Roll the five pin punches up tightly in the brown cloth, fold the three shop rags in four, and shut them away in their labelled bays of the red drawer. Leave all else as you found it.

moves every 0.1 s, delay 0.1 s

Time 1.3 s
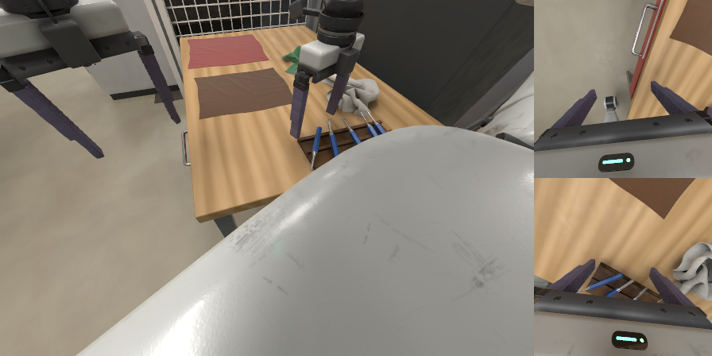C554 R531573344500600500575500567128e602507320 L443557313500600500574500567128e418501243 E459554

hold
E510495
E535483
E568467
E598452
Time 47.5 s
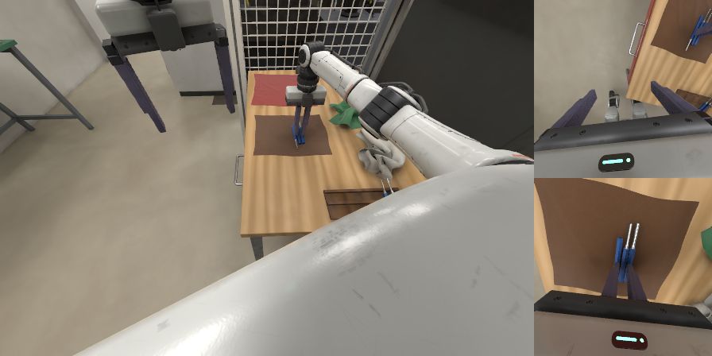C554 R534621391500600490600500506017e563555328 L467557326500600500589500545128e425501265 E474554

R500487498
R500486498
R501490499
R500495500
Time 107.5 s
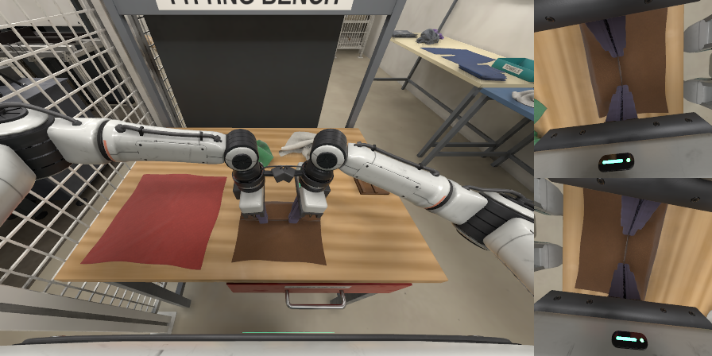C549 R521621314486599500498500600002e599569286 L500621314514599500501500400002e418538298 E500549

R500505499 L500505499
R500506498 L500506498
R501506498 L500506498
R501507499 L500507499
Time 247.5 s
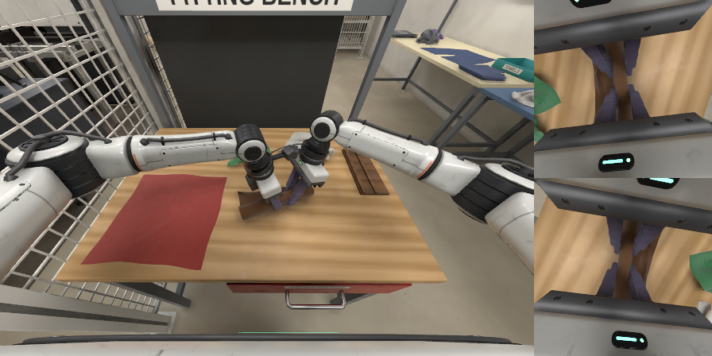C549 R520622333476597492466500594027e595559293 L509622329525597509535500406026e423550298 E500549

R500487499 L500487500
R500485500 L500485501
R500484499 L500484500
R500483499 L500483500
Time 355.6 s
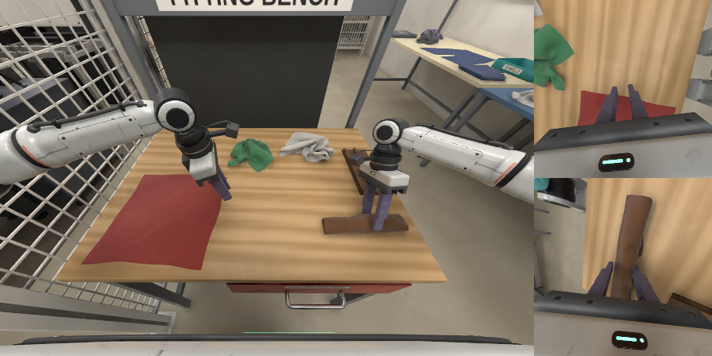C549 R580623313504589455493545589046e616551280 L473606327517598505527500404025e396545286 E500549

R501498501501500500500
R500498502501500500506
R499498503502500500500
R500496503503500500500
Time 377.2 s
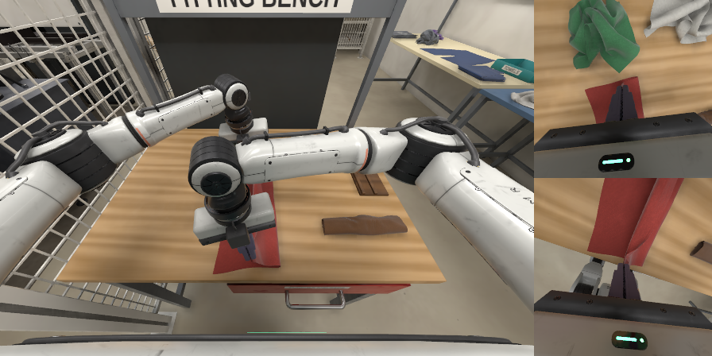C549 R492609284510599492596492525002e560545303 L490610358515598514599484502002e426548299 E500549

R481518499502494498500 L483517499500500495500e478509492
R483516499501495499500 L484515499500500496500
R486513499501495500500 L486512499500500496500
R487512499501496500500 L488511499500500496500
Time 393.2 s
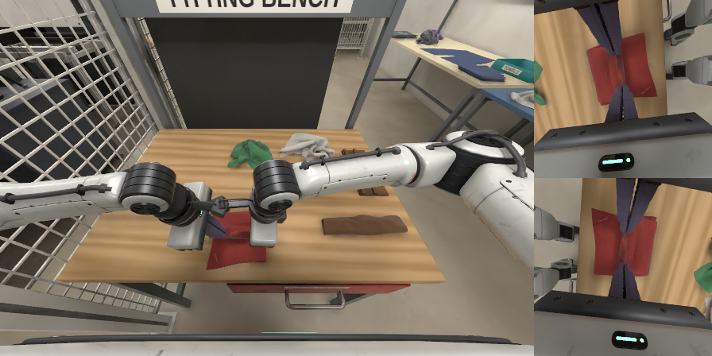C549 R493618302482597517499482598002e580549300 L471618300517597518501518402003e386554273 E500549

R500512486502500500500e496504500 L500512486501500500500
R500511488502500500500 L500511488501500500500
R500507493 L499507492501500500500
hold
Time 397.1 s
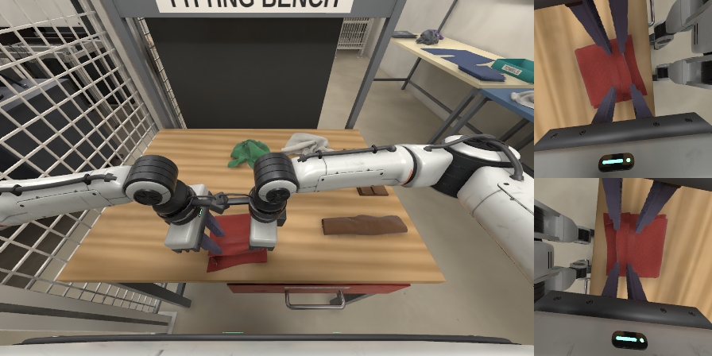C549 R494618297483599501499498600013e580550300 L471619296517598502501501400023e387554274 E500549

R498501520496500501500 L501501521496500500500e508497509
R499503519496500501495 L500503520496500500495e507498508
R499511512497500500500 L500512512e505503504
R499519504 L500520505499500500500
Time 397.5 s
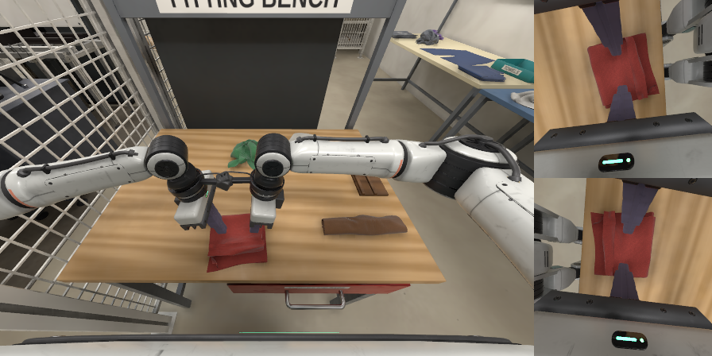C549 R493619306482598494498505600000e579551300 L471619305517598495501494400000e390554278 E500549

R500517500 L500517501
R501510500 L500509500
R500506501 L500505500
R500506500 L500504500
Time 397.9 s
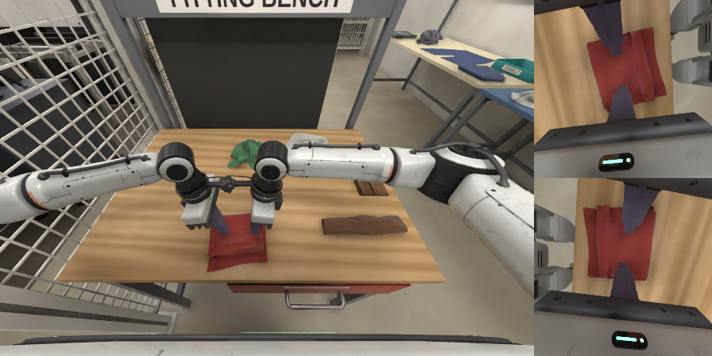C549 R493625307483598493498506600000e578554299 L471626306517598494501493400000e391556278 E500549

R500504500 L500503500
hold
hold
R500500501499500500500
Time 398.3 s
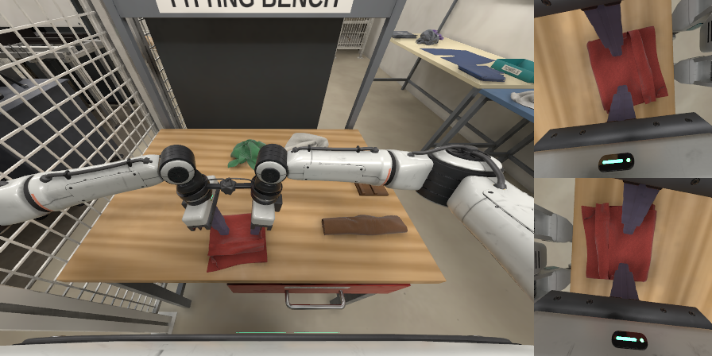C549 R493627307483598494499506600000e578555299 L471627306517598494501494400000e391557278 E500549

R500501501499500500510 L500501500500500500510
R500501499500500500509 L500501499501500500509
R500500497501500500514 L500501497502500500515
R500500496502500500500 L500501495
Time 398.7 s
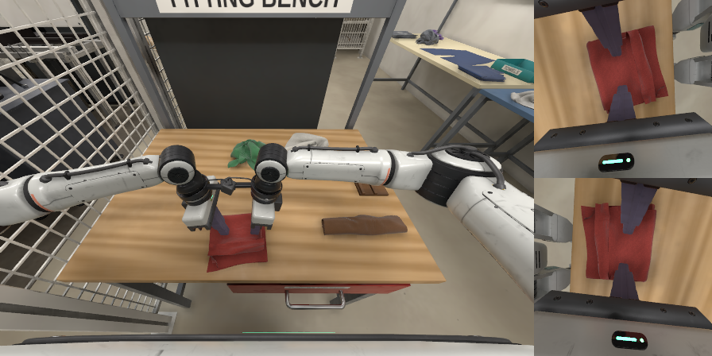C549 R493627307483598493498507600000e578555299 L471627306517598495501494400000e391557278 E500549

R500500496502500500512 L500501495501500500525
R500501495501500500500 L500501496
R500501496501500500520 L500501494501500500527
R500500495 L500501495
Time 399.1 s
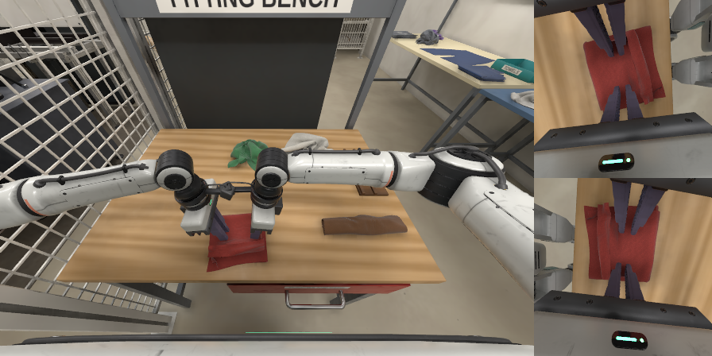C549 R493627305482598495499504600010e579555299 L471627304517598497501496400024e390557277 E500549

R500500495501500500528 L500501495500500500510
R500501495e500497501 L500501494500500500500
R500501496500500500509 L499501494500500500510
R500500495 L500501494500500500500
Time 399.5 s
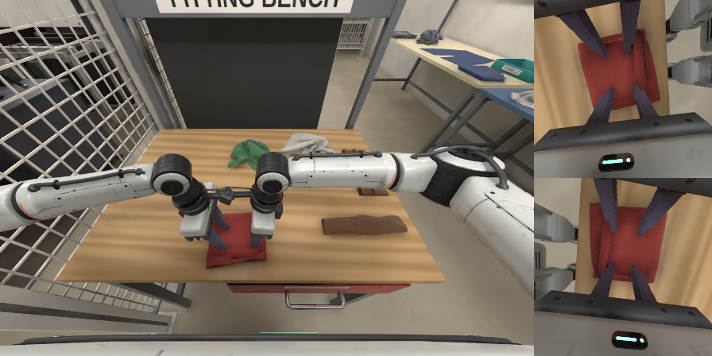C549 R493627303482598497499503600038e579555299 L471627302517598498501498400045e389557276 E500549

R500500495500500500508 L500501494500500500510
R500501495 L500501494
R500501495500500500509 L500501494500500500510
R500500495 L500501494
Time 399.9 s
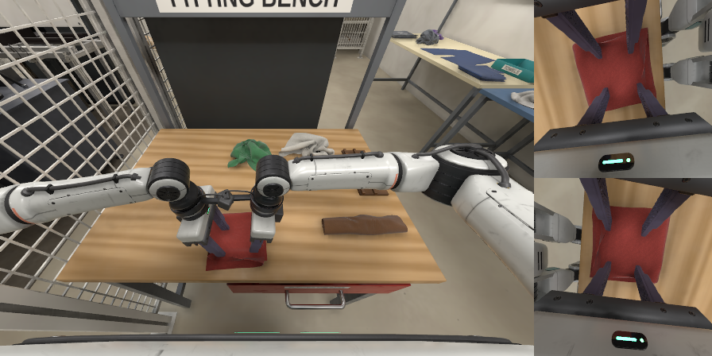C549 R493627301482598497499502600055e579554299 L471627299517599499501499400065e388557275 E500549

R500501496500500500508 L500501494500500500510
R500501496 L500501494
R500500495500500500508 L499501493500500500511
R500501495 L499501494
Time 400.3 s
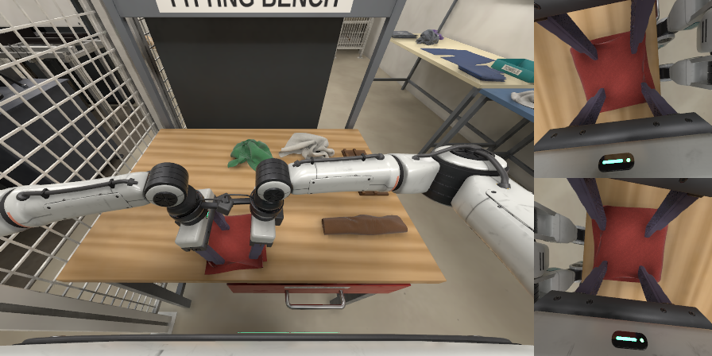C549 R493627299482598498499502600072e580555299 L471627297517598499501499400084e388557275 E500549

R500501496 L500502494
hold
hold
hold
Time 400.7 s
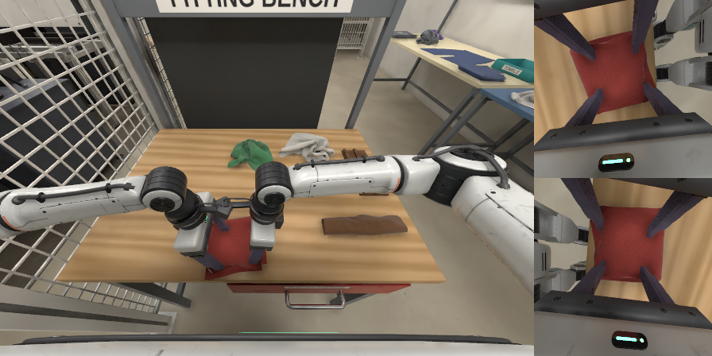C549 R493627297482598498498502600080e580555299 L471627295517598500502499400095e387557274 E500549

R501493500 L500496499
R502486501500500500490 L499490499
R508483507501500500490 L499491502
R516483514501500500484 L499495504500500501500
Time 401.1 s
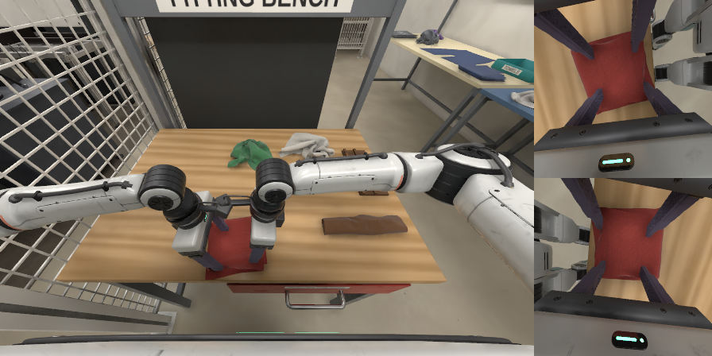C549 R493624297482598498498502600080e580553299 L471625294517598499501499400095e387557274 E500549

R520484517500500501500 L499496505
R520484518500500501476 L500496505500500501503
R520483517500500501500 L499496505
R520484517500500501492 L498497505501500501500
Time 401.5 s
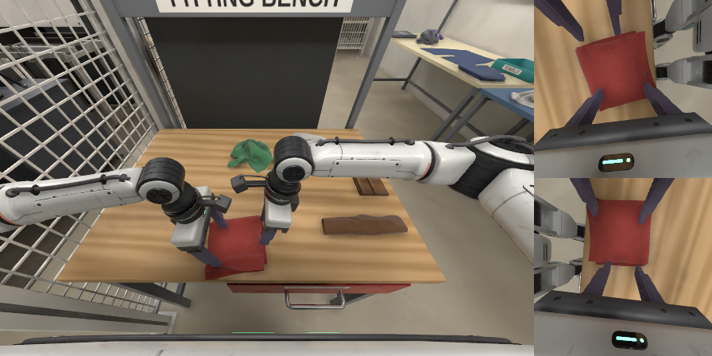C549 R501617304481598499498501600056e588549298 L470623296516599499501499400095e387556275 E500549

R520484517 L498497504
R520484517501500500492 L499497504500500501500
R520484517501500501500 L499497505500500501500
R519485516 L499497504
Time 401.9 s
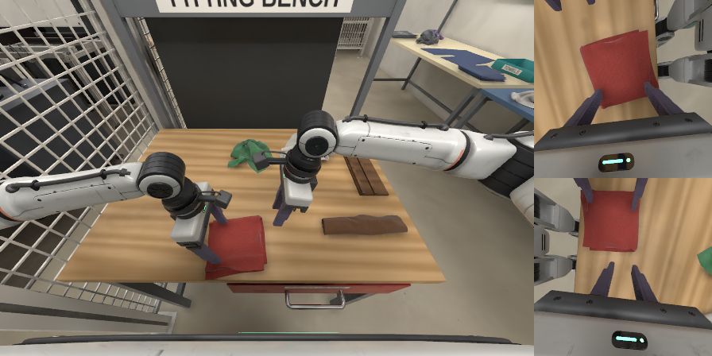C549 R510609312480598499498500600040e597545295 L470621298515599500501500400098e388555276 E500549

R512491510 L499498503
hold
hold
hold
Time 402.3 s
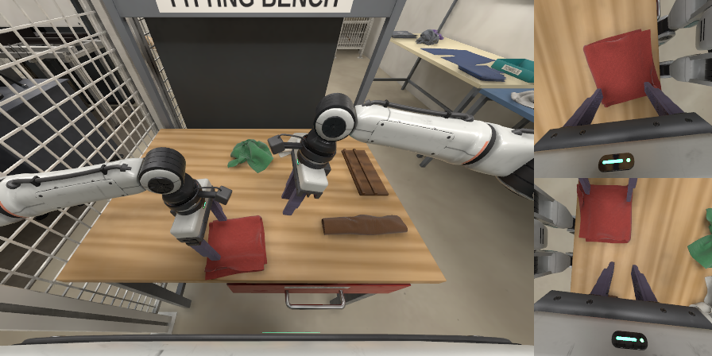C549 R515605317479598500498500600040e601543293 L469620300514599500501500400098e388554276 E500549

R499498519500500501500e495496503 L509500500500499504497
R497496538500500503500e489497506 L518500500500497508500
R497496546500500504500e487498507 L522501501500496510500
R497496545500500504500 L522501501499497509500
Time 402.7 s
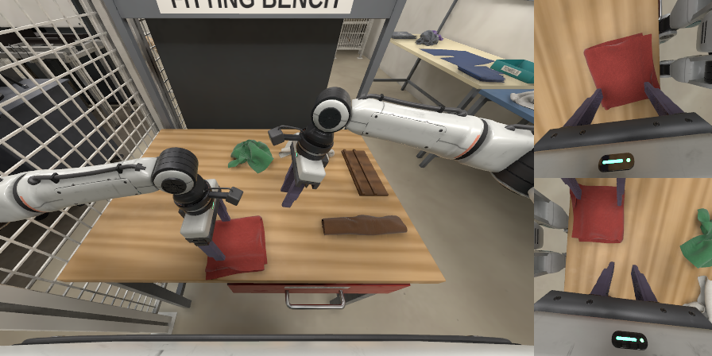C549 R515605325477597499498500600040e598543295 L473621300508600500504500400098e395555282 E500549

R496495545501500503500 L521500500499497509490
R496495545501500503500 L520500500500497509485
R497496546501501504500 L521501501500497509500
R497496543501501504500 L520501500500497508500
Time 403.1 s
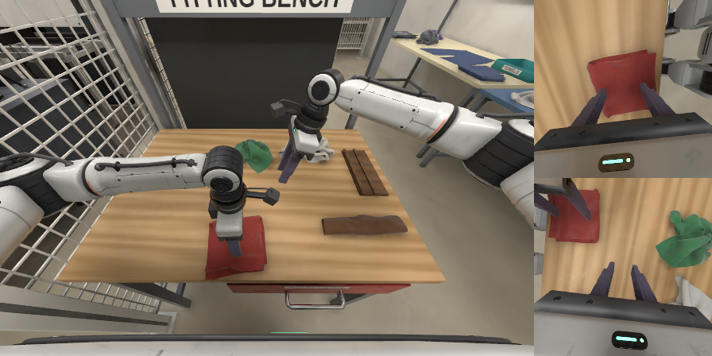C549 R513602345472596498498501600040e590543298 L483621300494600499509499400080e412556293 E500549

R499498526 L514504500500498505500e524498508
L507509500
L504510500
R500500500 L504510500
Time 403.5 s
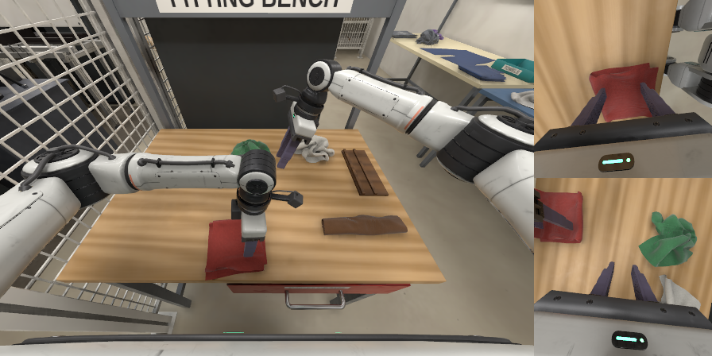C549 R512602356469595499498501600040e582543300 L489623300486599498512500401080e423556297 E500549

L502508500
L500506500
L500504500
L500504500
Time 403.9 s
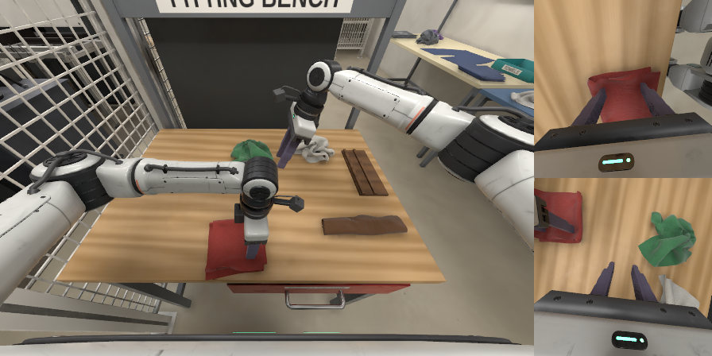C549 R512602356469595499499500600040e583543300 L490627300486599498512500401080e424558296 E500549

hold
hold
L496502501
L492502501500501501500
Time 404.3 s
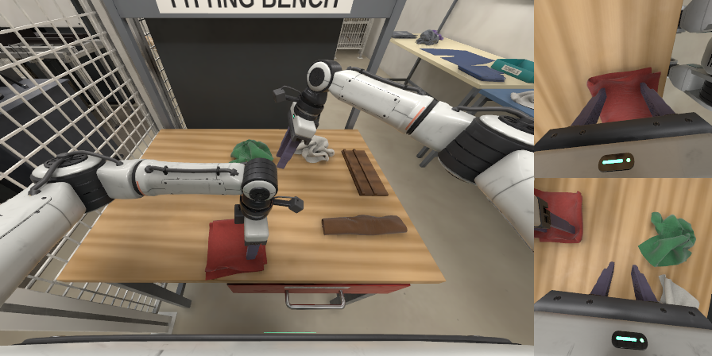C549 R512602356469595500499500600040e583543301 L490627300486599498512500401080e424558296 E500549

L489502501
L487502502500501502500
L482501502500501502500
L477501502500502502500
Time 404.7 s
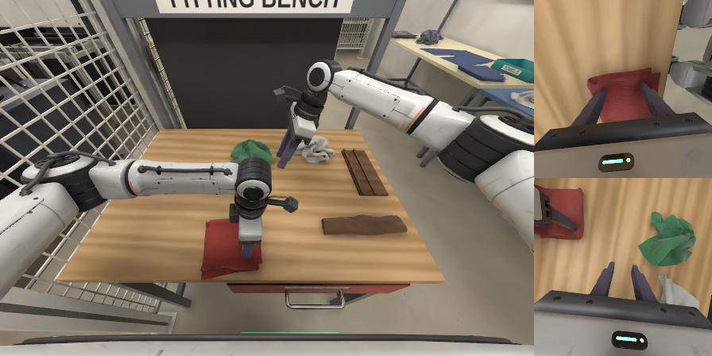C549 R512602356469595500499500600040e583543301 L486627301485599498510500401080e421557296 E500549

L474502502500502502500
L473502502500501503500
L473501503500501503500
L473501503500502503500
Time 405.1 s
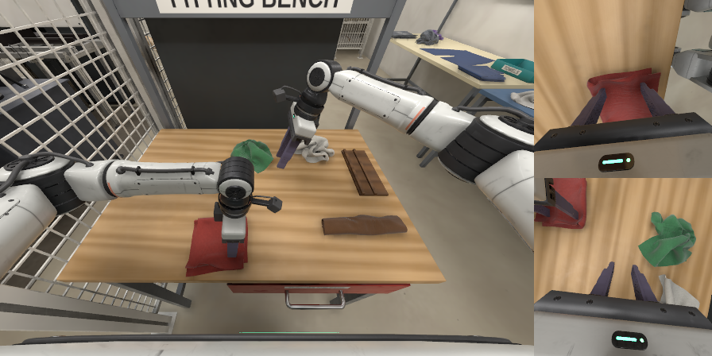C549 R512601356469595500499500600040e583543301 L476627301483598499508500400080e413556293 E500549

L473502502
L473502502500501503500
L473501502500501503500
L475502503500502502500
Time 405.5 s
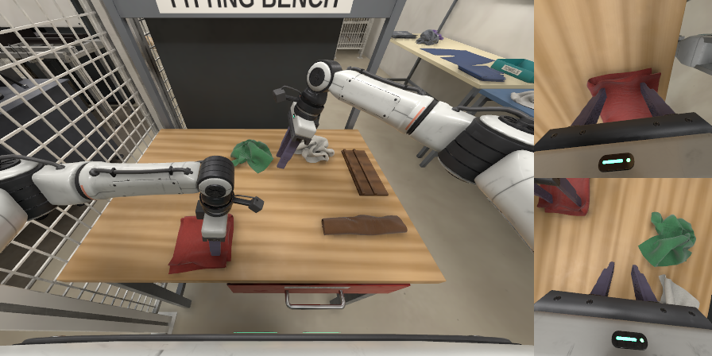C549 R512601356469595500499500600040e583543301 L465627302480598499506500400080e405555289 E500549

L484502502500501502500
hold
hold
hold
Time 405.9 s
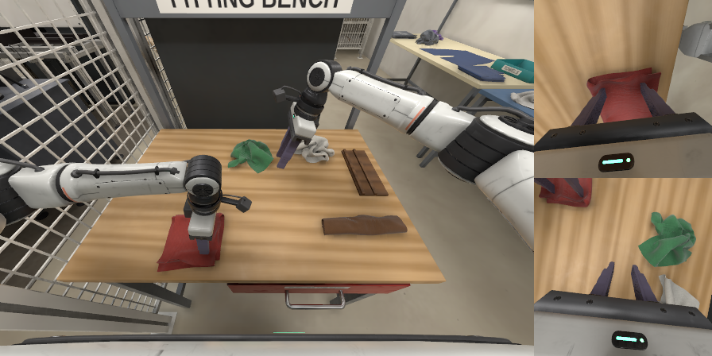C549 R512601356469595500499500600040e583543301 L458627303478598499505500400080e400553287 E500549

L487501501500501503500
L476501502500501506500
L472501502500500508500e493494497
L472501502500500508500e493493497
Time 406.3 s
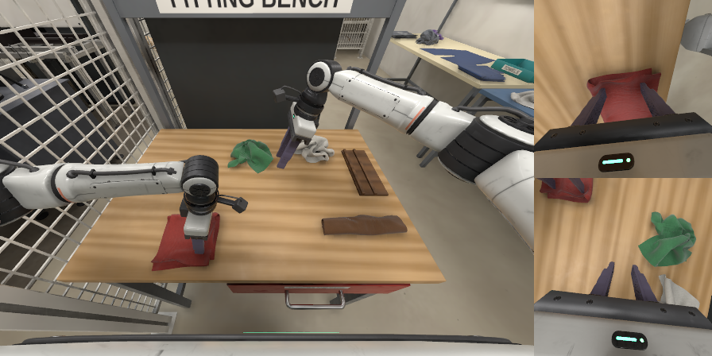C549 R512602356469595500499500600040e583543300 L453627303474597499504500400080e399553286 E500549

L471501502500501508500
L471501502500501509500
L471501502500501508500
L473501502499500508500
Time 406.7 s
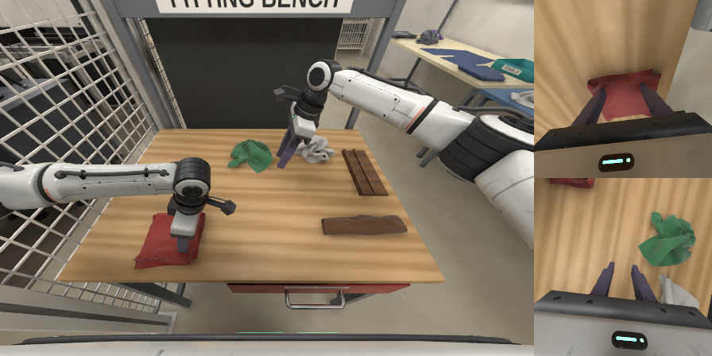C549 R512601356469595500499500600040e583543301 L442627304463593499504500400080e396550284 E500549

L483501502500500505500
hold
hold
hold
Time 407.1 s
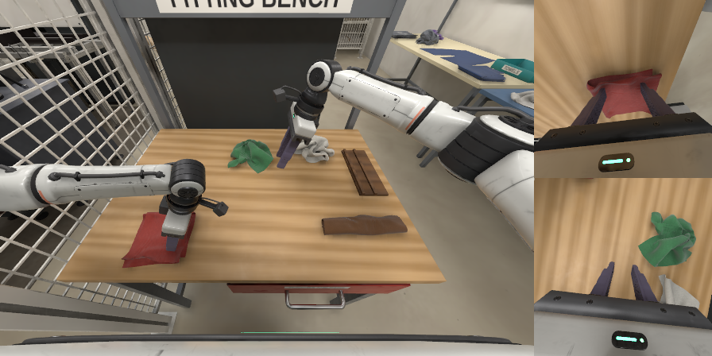C549 R512601356469595500499500600040e583543301 L435626305457590499503500400080e394550283 E500549

L488502500500500503500
L477501501500501505500
L473501502500501505500
L474501502500501505500
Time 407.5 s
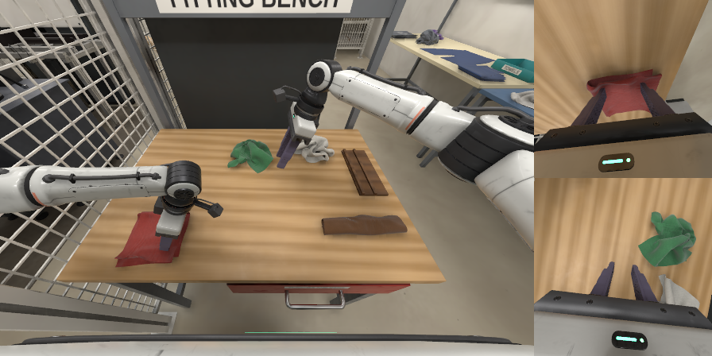C549 R512601356469595500499500600040e583543301 L429626305453588499503500400080e392549282 E500549

L474501502500500506500
L474501502500500506500
L474501502500501505500
L475501501500501505500
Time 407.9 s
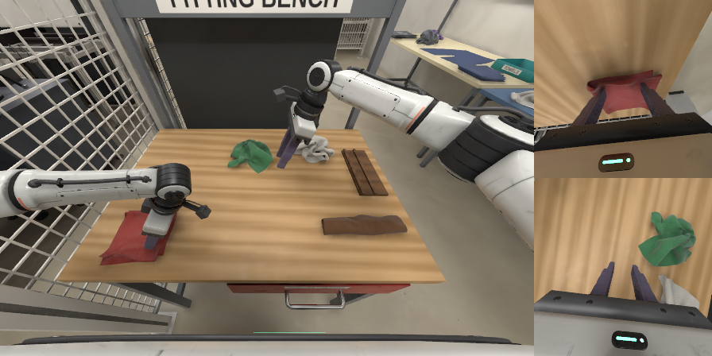C549 R512601356469595500499500600040e583543300 L418626306446584499502500400080e389548279 E500549

L484501500
hold
L498502500500500501500
hold
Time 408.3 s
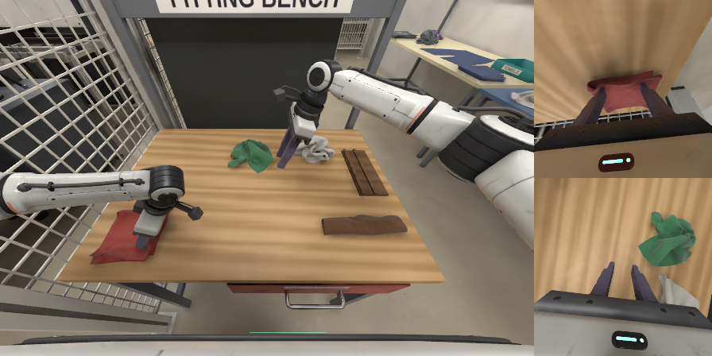C549 R512601356469595500499500600040e583543301 L413626306443582499502500400080e386548276 E500549

L500500500500500500500
L503491500500500498500e498491500
R499500501500501500500 L508481503500500496490e498484501
R497501502499507500500 L517481514501499492490e502485504
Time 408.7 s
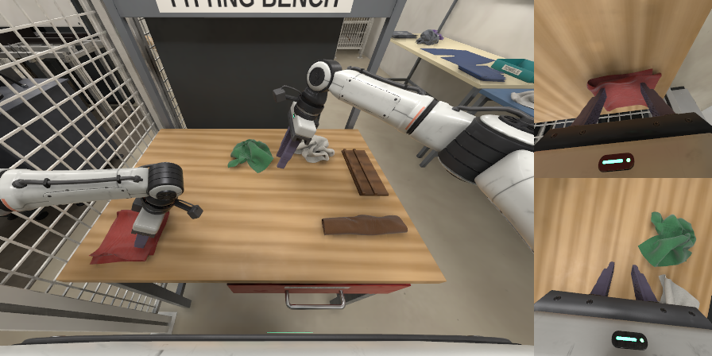C549 R512601356469595500499500600040e583543300 L414623306444583499501500400080e386546276 E500549

R494503504498513501500 L525486526502498489485
R493505505497515501500 L529489532503498489500
R493505505497516501500 L529489532503497489492
R493505504497516501500 L529489532503497488500
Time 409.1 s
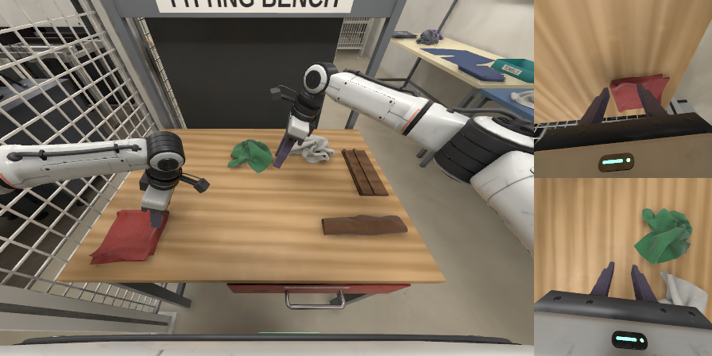C549 R510603358468595502518504598040e581543301 L425617317458591501505503400057e389542279 E500549

R493504504497515501500e495498502 L529488532503498488493
R494504504497515500500 L529488532503498488500
R494504504498516500500 L529489533504498488497
R493505506500516500500 L528494533504499489500
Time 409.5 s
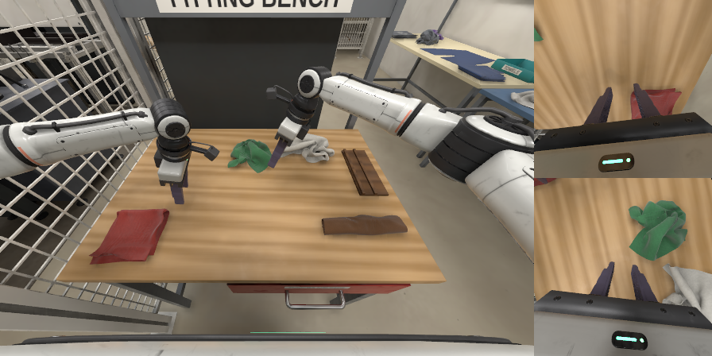C549 R507605360469595506541508591040e579543301 L437612332475597503510506401047e394540284 E500549

R493507507502515500500 L528500533505500490500
R493507507503515499500 L528503533505500490500e515502510
R493507507503515499500 L527503533505499490495
R493506507503515499500 L527502533506499490500
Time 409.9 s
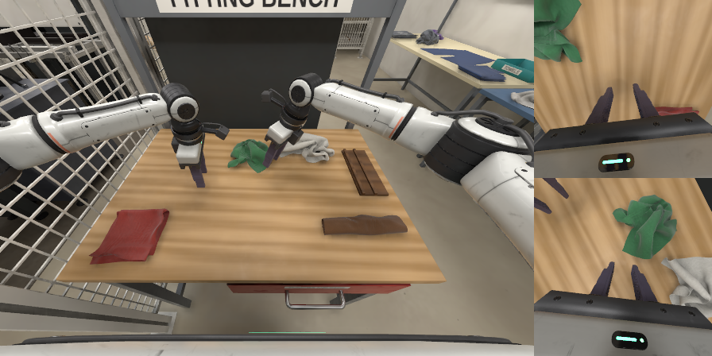C549 R504607363472595515561505579040e578544301 L450611347490599509512510401042e401541289 E500549

R494507507503515499497 L527502533506500490500
R494507507503515499500 L527502533505500490500
R494507507503514499497 L526501531505500491500
R496504504502509499500 L516502519504500495500
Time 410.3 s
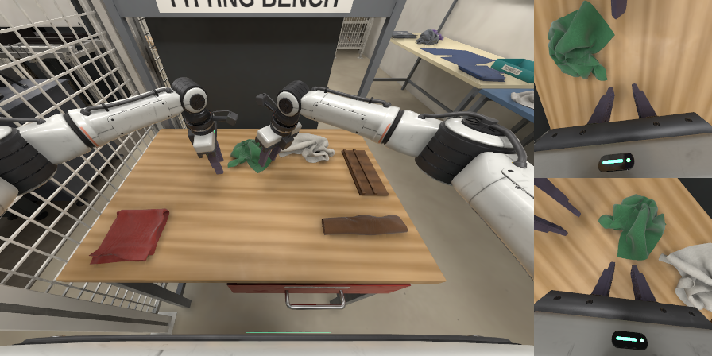C549 R501610366478594525578501563037e575544302 L462612362505599516514515402042e408544293 E500549

R499501501 L505501506502500498497
hold
hold
hold
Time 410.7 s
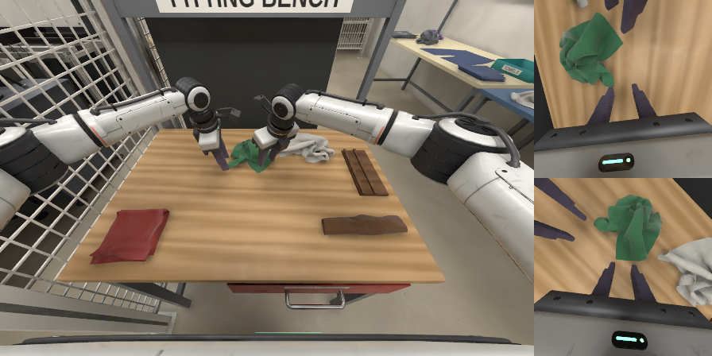C549 R500611367480594528581500558037e573545302 L464612365508598518515517403039e411545294 E500549

hold
hold
R494511509500498500500
R487522517500496500500
R483527520500495500500
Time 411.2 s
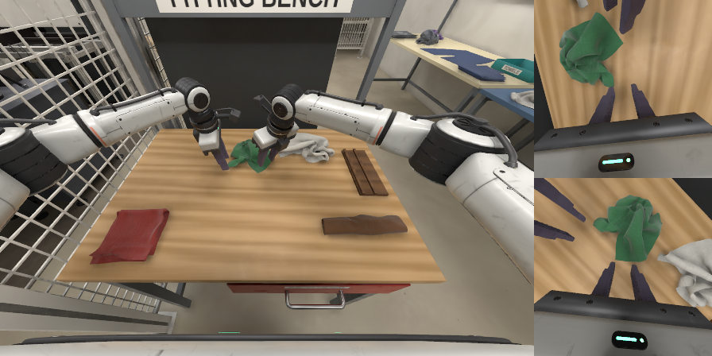C549 R499613368480594527580500559037e571546302 L464612365508598519515517403039e411545294 E500549

R485525519500496500500
R491521512
R497516504501499500500
R499510501
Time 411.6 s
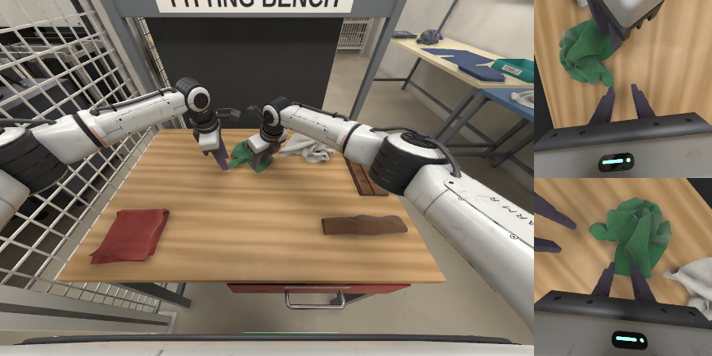C549 R494624375478594525577501564037e557551301 L464612365508598519515517403039e411545294 E500549

R500506500 L500500500
R500504500
R500504500
R500503501500500500497
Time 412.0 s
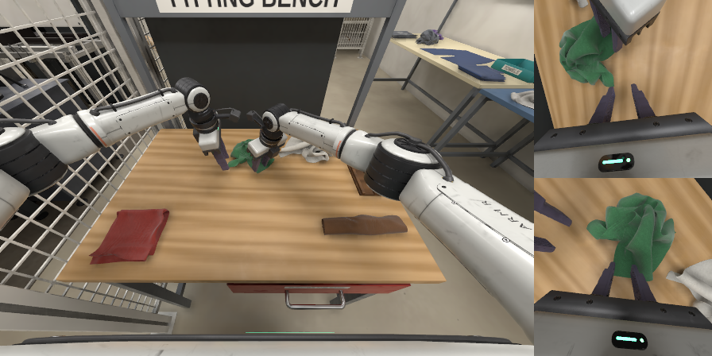C549 R494627375478594526577500564037e556553301 L464612365508598519515517403039e411545294 E500549

R500502500500500500496
R500502500500500500509e500497501
hold
hold
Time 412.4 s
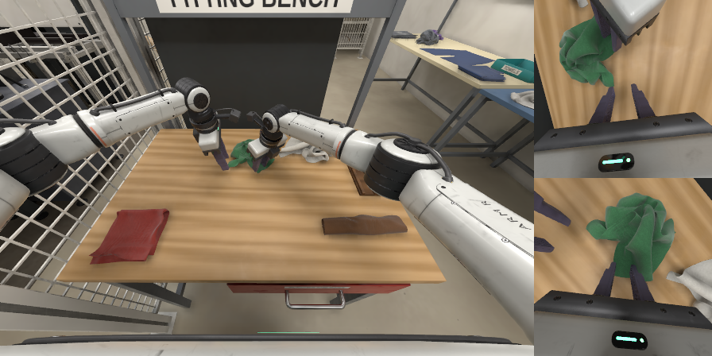C549 R494627376478594526577500564033e556552301 L464612365508598519515517403039e411545294 E500549

hold
hold
hold
R500502500500500500494
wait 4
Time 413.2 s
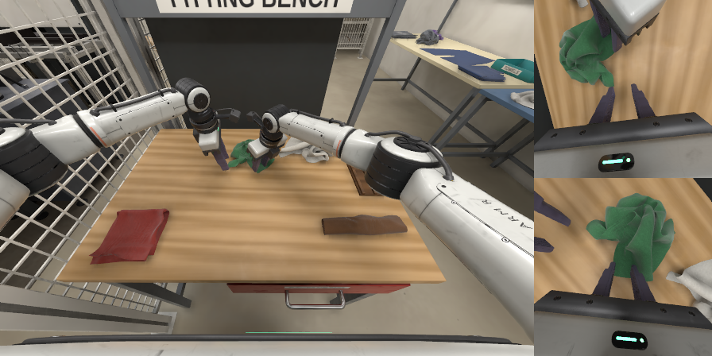C549 R494627376478594527577500564035e556552301 L464612365508598519515517403039e411545294 E500549

hold
R500502499499500500496
hold
hold
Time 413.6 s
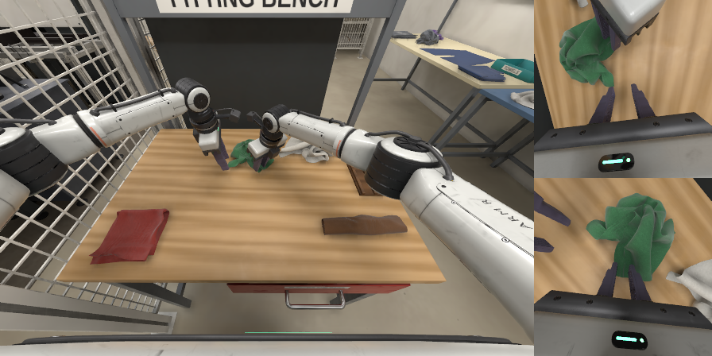C549 R494627376478594526577500564026e556552301 L464612365508598519515517403039e411545294 E500549

hold
R500502499500500500495
hold
hold
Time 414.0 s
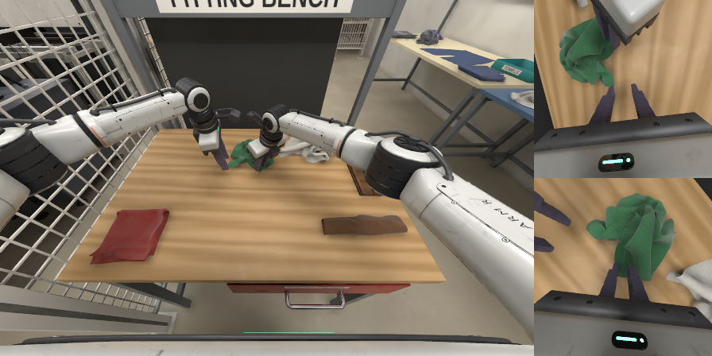C549 R494627376478594526577500564021e556552301 L464612365508598519515517403039e411545294 E500549

hold
R500502500499500500495
hold
hold
hold
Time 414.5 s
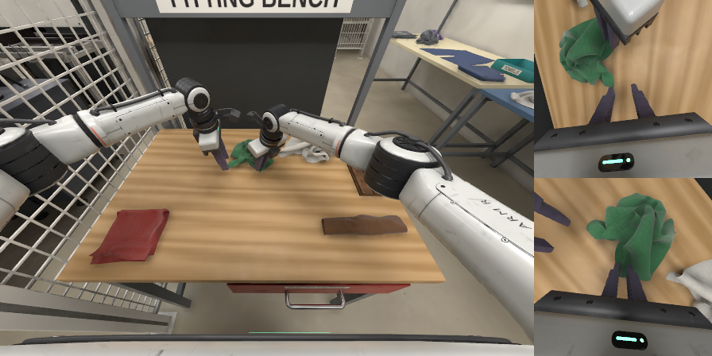C549 R494627376478594526577500564016e556552301 L464612365508598519515517403039e411545294 E500549

R500502499500500500496
hold
hold
hold
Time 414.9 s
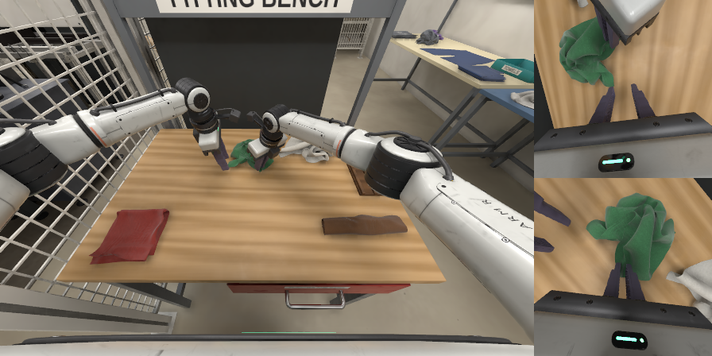C549 R494627376478594526577500564012e556552301 L464612365508598519515517403039e411545294 E500549

R500502500500500500496
hold
hold
hold
R500502499499501500495
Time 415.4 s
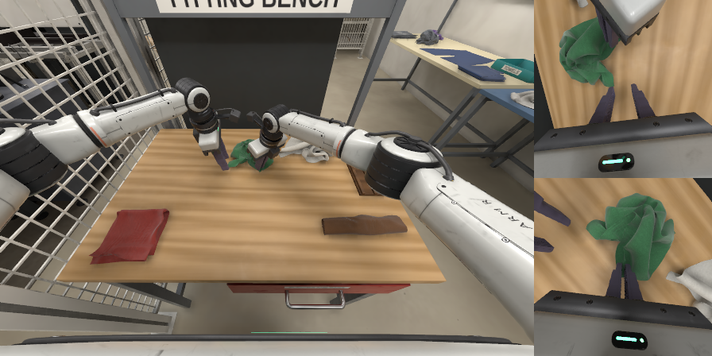C549 R494627376478594527577500564007e556552301 L464612365508598519515517403039e411545294 E500549

hold
R500502500500500500500
hold
hold
